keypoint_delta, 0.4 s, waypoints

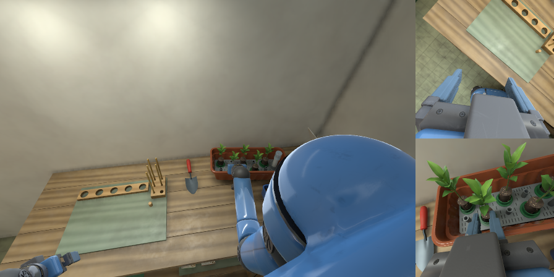R 151 814 644, 1 65 76, 100 1 -2, 22. L -447 644 122, -26 91 33, 78 0 62, 94. Base. Camera 956, 0 68 73, 100 0 0

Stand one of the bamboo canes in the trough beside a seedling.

R447439475472518478484517490 L500500499 B500500500
